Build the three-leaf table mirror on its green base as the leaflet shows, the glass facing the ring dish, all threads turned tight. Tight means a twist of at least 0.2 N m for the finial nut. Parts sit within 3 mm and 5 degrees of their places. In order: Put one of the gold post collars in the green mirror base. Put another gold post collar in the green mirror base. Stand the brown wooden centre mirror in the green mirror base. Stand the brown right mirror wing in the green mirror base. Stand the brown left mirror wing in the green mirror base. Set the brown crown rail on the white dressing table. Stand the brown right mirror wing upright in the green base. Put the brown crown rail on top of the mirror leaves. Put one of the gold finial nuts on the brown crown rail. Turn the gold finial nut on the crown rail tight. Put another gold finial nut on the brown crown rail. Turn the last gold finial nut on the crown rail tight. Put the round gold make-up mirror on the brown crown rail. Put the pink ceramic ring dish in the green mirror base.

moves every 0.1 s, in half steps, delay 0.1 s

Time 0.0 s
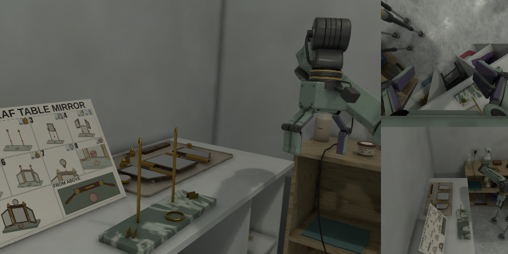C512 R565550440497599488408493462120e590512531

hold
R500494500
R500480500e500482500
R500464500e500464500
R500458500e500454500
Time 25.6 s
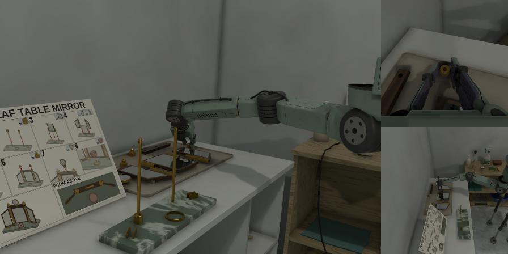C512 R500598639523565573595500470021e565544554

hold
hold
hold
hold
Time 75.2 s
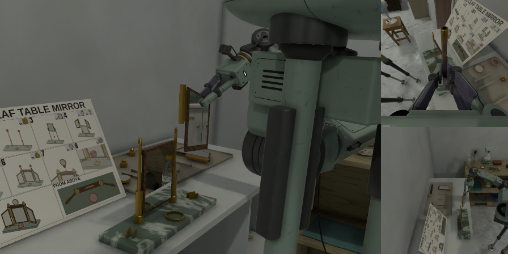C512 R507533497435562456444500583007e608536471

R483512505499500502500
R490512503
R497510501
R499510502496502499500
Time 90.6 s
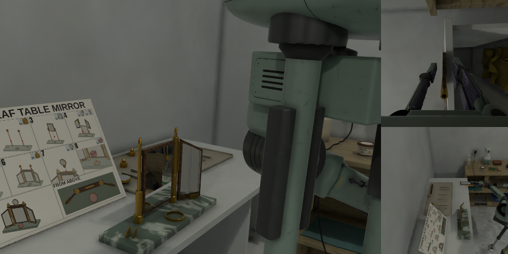C512 R600605581432502574498600496034e610581454

R479500516
R485500512500500500466
hold
hold
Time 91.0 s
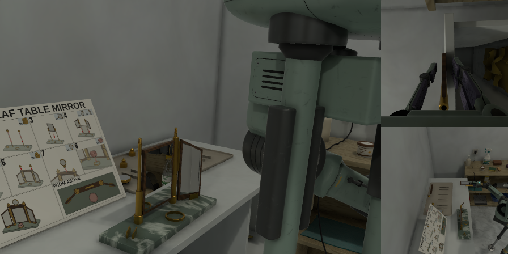C512 R596605584432502574498600496031e609581456

hold
hold
hold
hold
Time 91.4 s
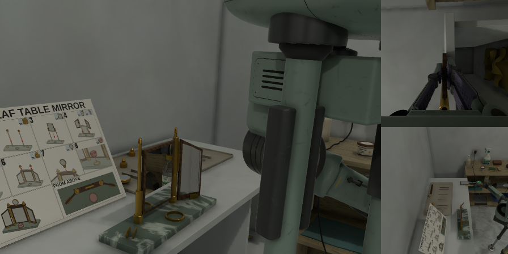C512 R596604584432501574498600496008e609581456

hold
hold
hold
R500486500
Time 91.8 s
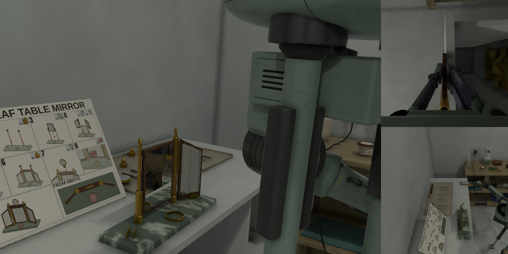C512 R596604584432501574498600496007e609581456

R496468499500498500500
R489440494502494501500
R480418486504488499500
R464400476509482499500
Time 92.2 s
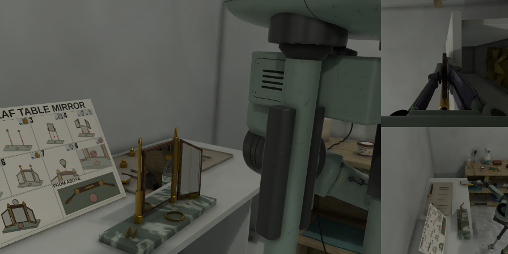C512 R594596583430501572498600496007e612577454

R452392469511474498500e522452491
R439392463512470496500
R435394457510466495500
R427398450511464493500
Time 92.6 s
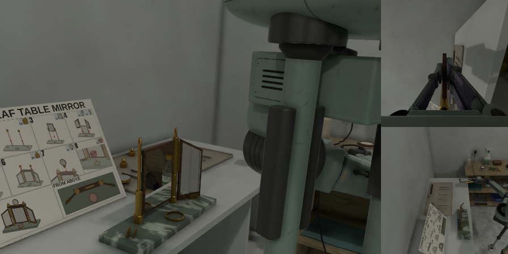C512 R584575577419499558501600503007e617567452

R424402447511464493500
R418412444511464493500
R416416439509462493500
R413424436510462491500e502452513
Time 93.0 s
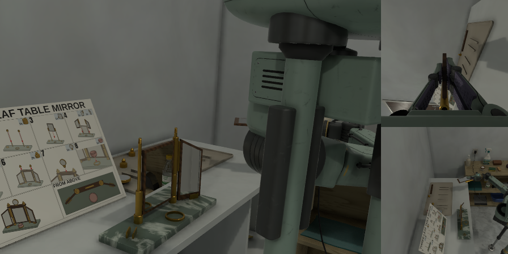C512 R568556565407501536505599511007e618558454

R408426432510460491500
R408436430508462490500
R406440425508460490500
R409446424508460490500
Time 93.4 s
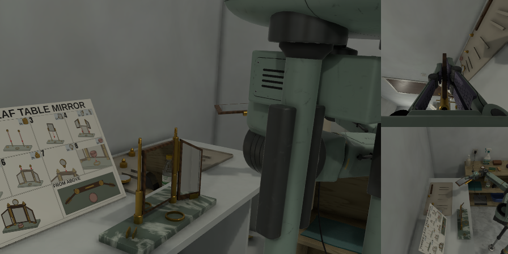C512 R549541551401507509509598519007e618548457

R409450422508458490500e485456529
R407454417509458488500
R406458413509456488500
R411464410509456488500
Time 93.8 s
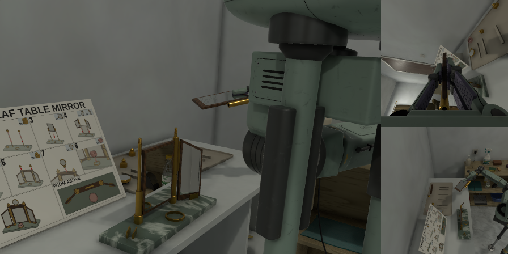C512 R529531534403516481510595528007e614540463

R411466406509454488500e469460538
R415470405510456489500e467458537
R415472401510454489500
R419476400512452490500
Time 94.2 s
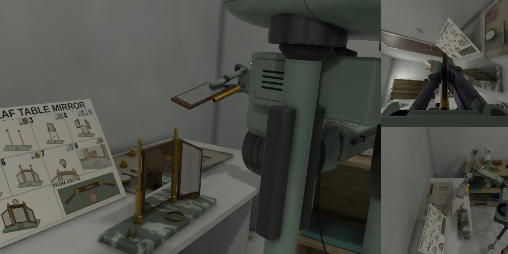C512 R511525515416527453508592538007e608531471

R423480395512450490500
R428482395514450490500e443460545
R431484392514450490500e437458545
R435486387515448493500e428460546
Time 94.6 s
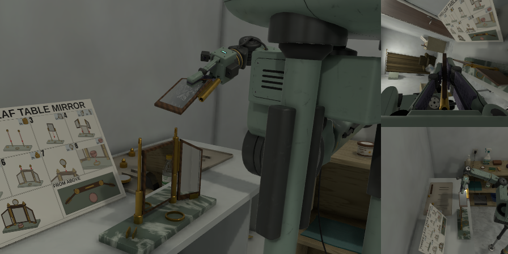C512 R495520493440539430500588548007e595523481

R439488386517446495500e420464545
R443490383517444495500e409464545
R445490384518444498500e402460541
R453494391517446500500
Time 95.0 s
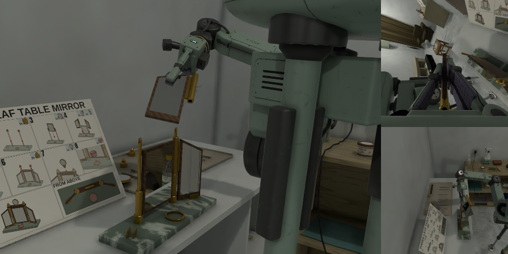C512 R483518469473550418483581556007e577515490

R461494398516450502500
R471496421512462502500
R479496446508474501500
R489498472504486501500
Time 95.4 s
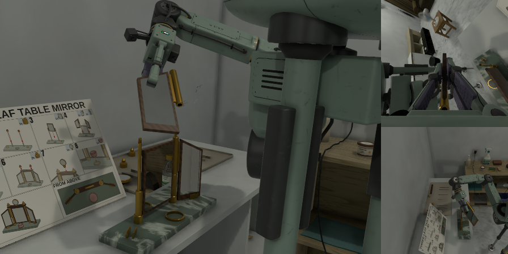C512 R475517450499559420464575556007e560510494

R496498492
hold
hold
hold
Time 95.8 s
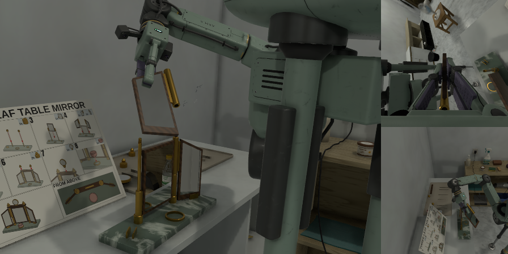C512 R474517448502560420461574555007e558510494

B501498500
B504495500
R502500501498500499500 B507490500
B509486500
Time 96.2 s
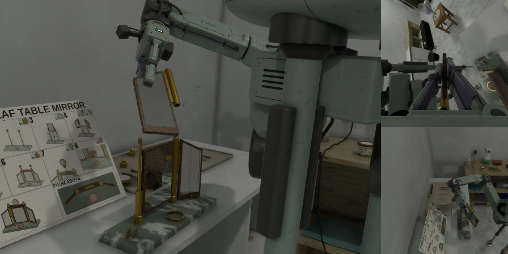C512 R475517450502560420461574555007e559510497

B512481499
B514478499
B517474500
B519471500
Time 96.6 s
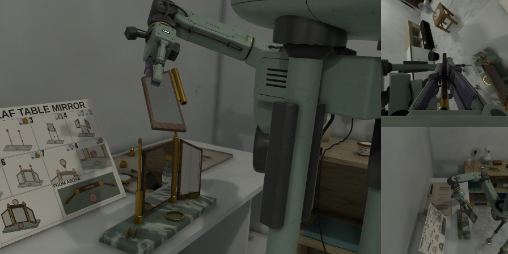C512 R479517460502560420461574555007e563510506

B521467500
B523464499
B525462499
B526460499
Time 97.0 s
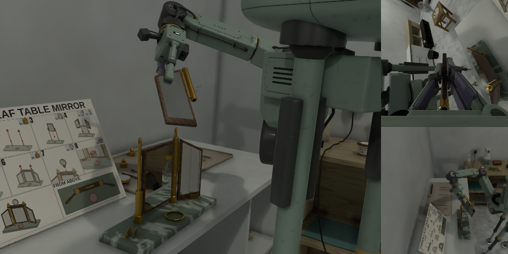C512 R486517476502560420461574555007e570510522

B528458500
B529456500
B530454499
B530453499
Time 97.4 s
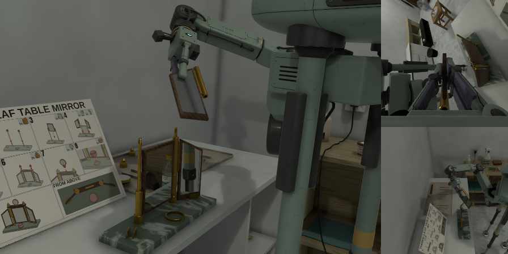C512 R493517496502560420462574555007e578510543

B529454499
B530454499
B530455499
B530454500
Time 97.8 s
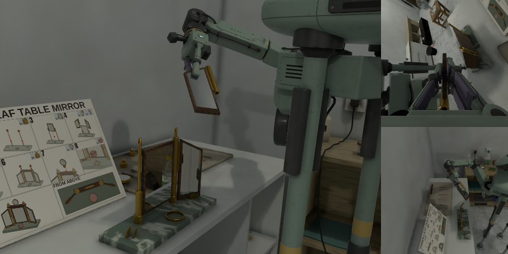C512 R502517518502560420462574555007e586510564

B528456500
B527458499
B526459499
B525461499
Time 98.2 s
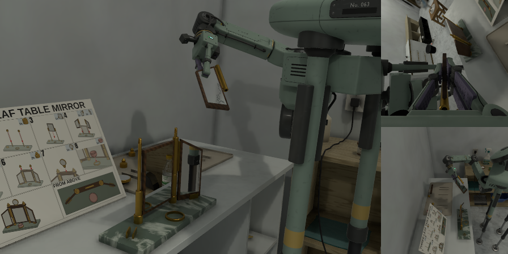C512 R510517538501560420462574555007e595510584

B524464500
B522467500
B520470500
B517473499
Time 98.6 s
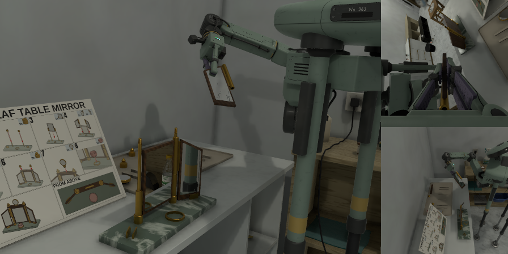C512 R516517554501560420462574555007e601510600

B515476499
B513480500
B511484500
B508488500
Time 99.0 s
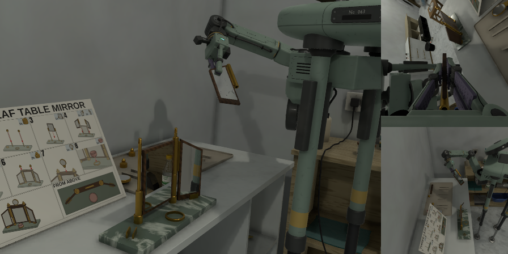C512 R520517563501560420462574555007e605510609

B505493500
hold
hold
hold
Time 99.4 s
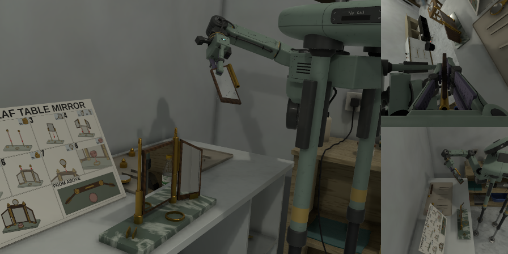C512 R521517565501560420462574555007e605510611

hold
hold
hold
R498500480502490501500
R498500459507480505500
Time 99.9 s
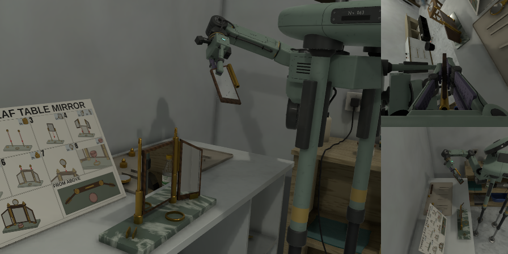C512 R521517564503560420460574554007e604510611

R490498431511466506500
R485498410514456509500e402490508
R477498392515446512500e371494505
R469498385514446515500e361486491
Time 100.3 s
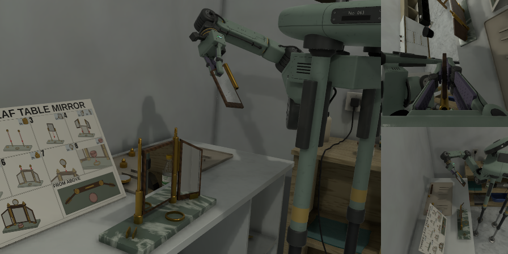C512 R518517546522569431440566546007e585508613

R464498381512448519500e349492478
R462498378510452520500e348492463
R462500380508456520500e354494451
R460500378505458521500e355498436
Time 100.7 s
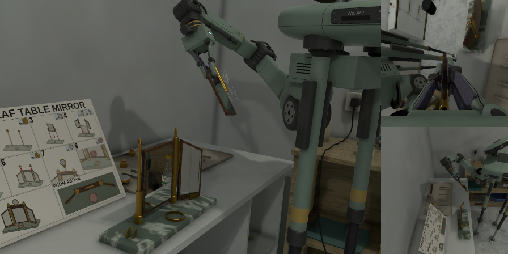C512 R510517522534578448419553525007e554505605

R460502378505464523500e374494426
R458502379503470522500e381502417
R457504376503476522500e394496410
R456508378502480520500e410494407
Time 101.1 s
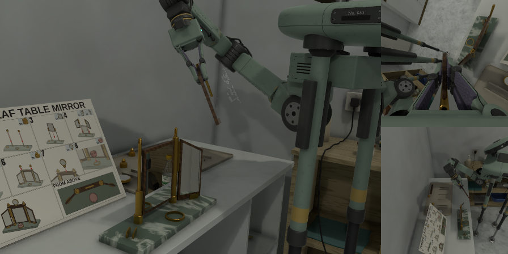C512 R502517496533585459408539506007e528504588

R454512378502484520500e416500400
R453514380503490520500e428498398
R449520380503496520500e434506394
R446522383505500523500e446504394
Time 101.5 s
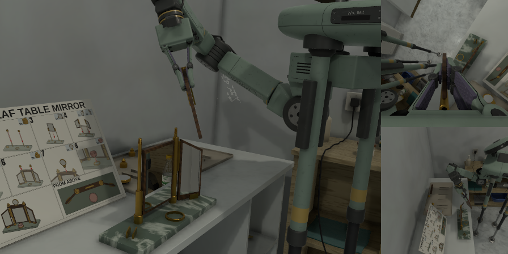C512 R492520471525590465403526498007e512504566

R441528390507504524500e461496399
R437530395507508524500e466502399
R434532405509512522500e473506403
R434534415509514522500
